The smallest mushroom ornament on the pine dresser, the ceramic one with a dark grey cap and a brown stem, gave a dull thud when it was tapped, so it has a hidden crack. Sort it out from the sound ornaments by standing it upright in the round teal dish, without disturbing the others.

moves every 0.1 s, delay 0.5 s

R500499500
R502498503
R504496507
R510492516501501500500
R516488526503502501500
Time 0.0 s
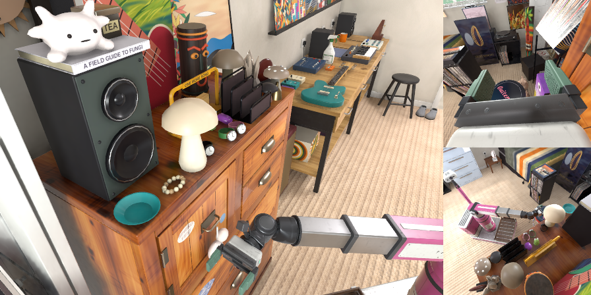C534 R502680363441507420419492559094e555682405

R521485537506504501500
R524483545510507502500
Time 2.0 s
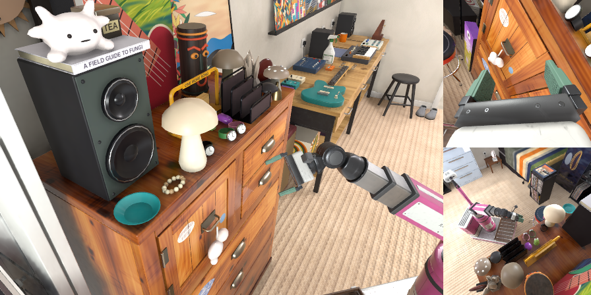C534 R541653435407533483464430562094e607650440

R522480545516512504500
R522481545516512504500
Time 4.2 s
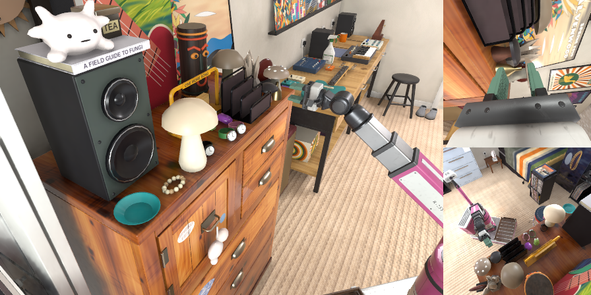C534 R566620524415500553500400500038e625634487

R499499499
hold
hold
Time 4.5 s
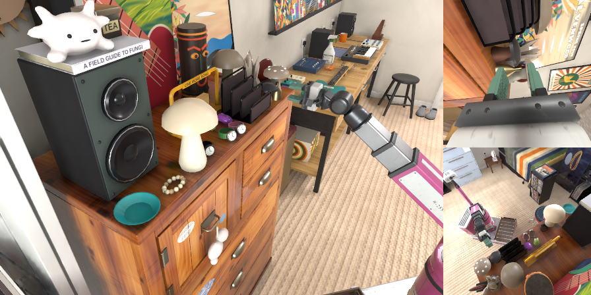C534 R566620524415500553500400500038e625634488

R499499499
R496499501
R491499504
R483500510
R477501514
R476501514
R479500512
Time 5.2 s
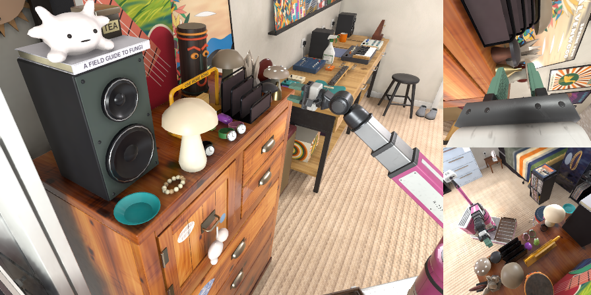C534 R565620524415500553500400500038e625634487

R482499510
R484499509
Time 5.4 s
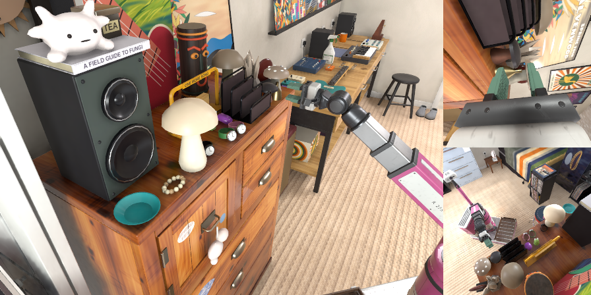C534 R563620525415500553500400500038e623634488

R488499507
R492499504
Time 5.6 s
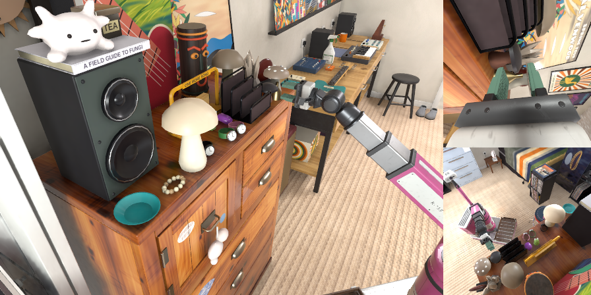C534 R558620528415500553500400500038e619634491

R496499501
hold
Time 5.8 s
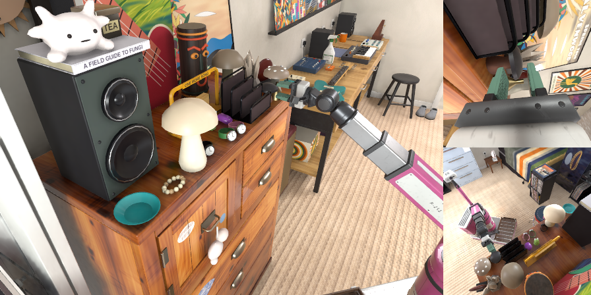C534 R554621531415500553500400500038e615634493

R500499499500500500462
hold
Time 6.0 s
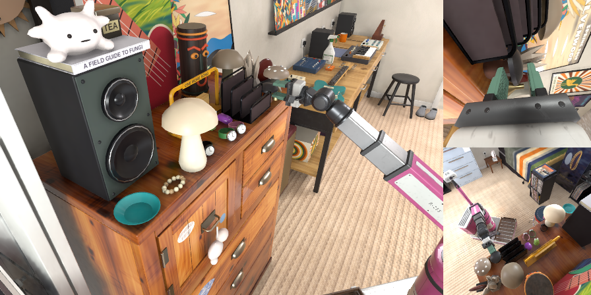C534 R551620533415500553500400500038e612634496

hold
hold
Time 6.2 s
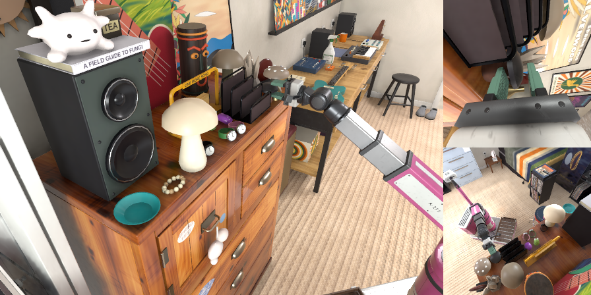C534 R550620534415500553500400500038e610634497

hold
R500496499
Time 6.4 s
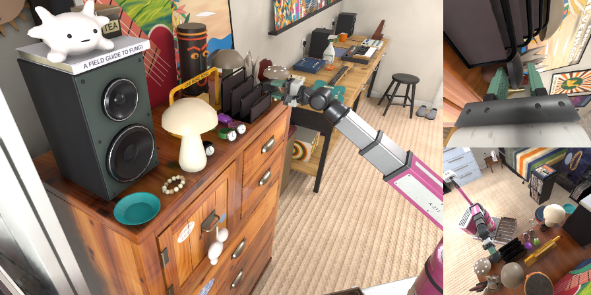C534 R550620534415500553500400500038e610634497

R501492499
R503488497
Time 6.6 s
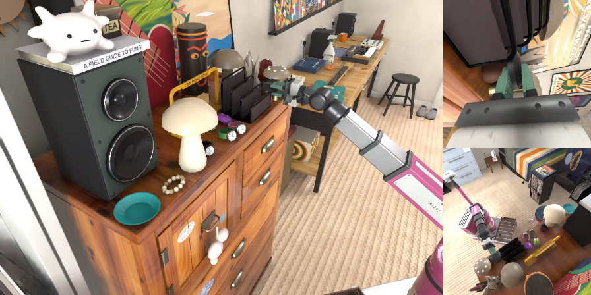C534 R550620534415500553500400500019e610634497

R506487495
R508489493
R509493492
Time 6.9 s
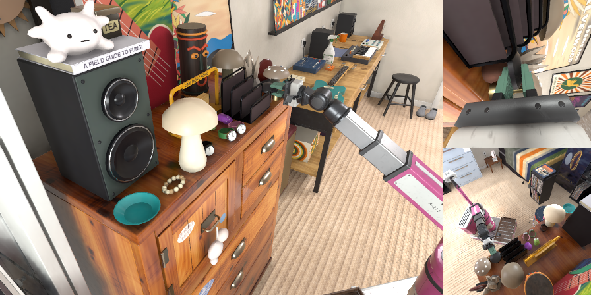C534 R550620534415500553500400500018e610634497

R506497493
hold
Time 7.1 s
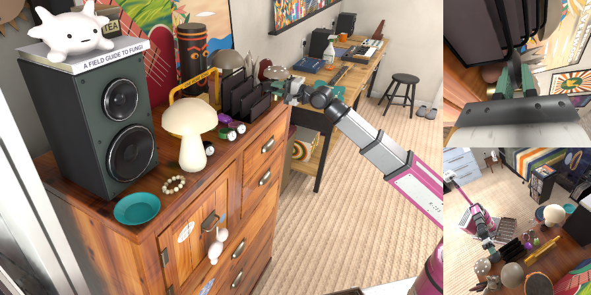C534 R550619534415500553500400500018e610633497

hold
hold
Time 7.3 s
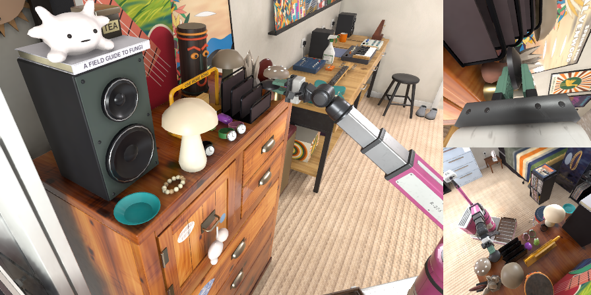C534 R552616533415500553500400500018e611630496

R504497496
R510496492
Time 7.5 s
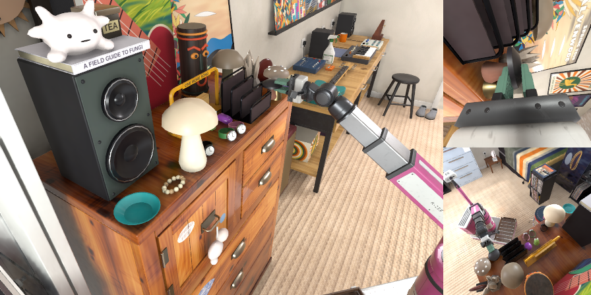C534 R553615531415500553500400500018e613629495

R517495486
R522494480
R526492471
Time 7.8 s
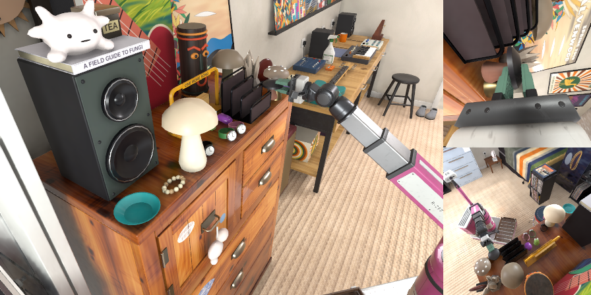C534 R554616531415500553500400500018e613629494

R525492462
R517492455
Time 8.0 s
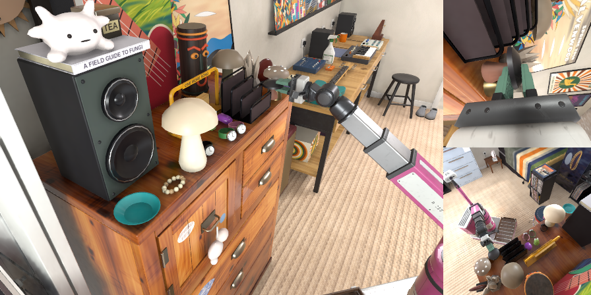C534 R555615530415500553500400500018e614629494

R506494452
R493495449
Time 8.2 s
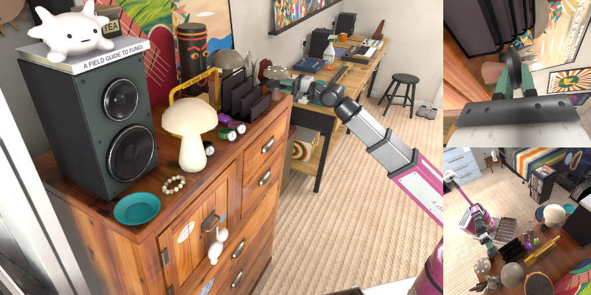C534 R559614527415500553500400500018e617629492

R482497447
R474497447
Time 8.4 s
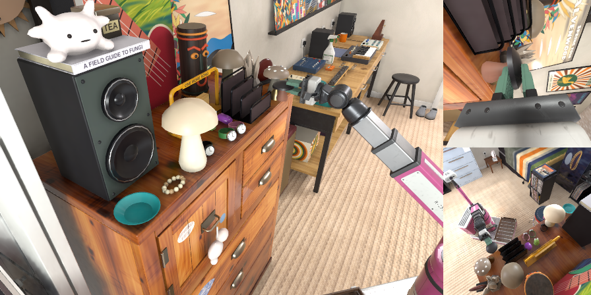C534 R564613521415500553500400500018e622628487

R469498448
R467499449
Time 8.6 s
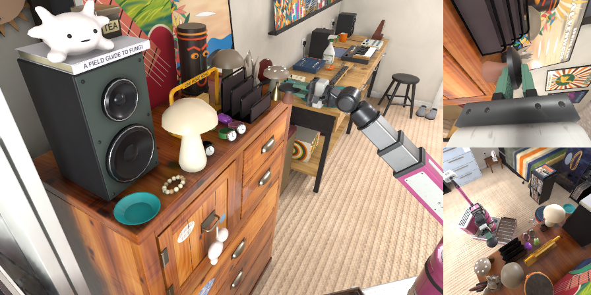C534 R567612512415500553500400500018e626627479

R467499449
R468499449
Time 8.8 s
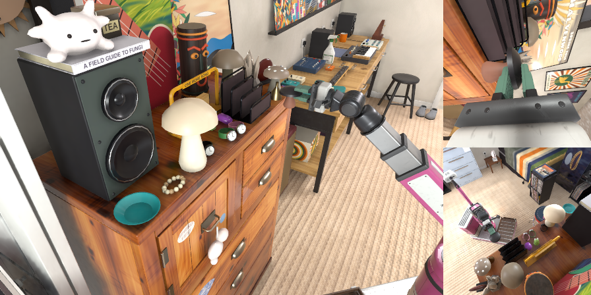C534 R565611501415500553500400500018e626627470

R468499449
R468499449
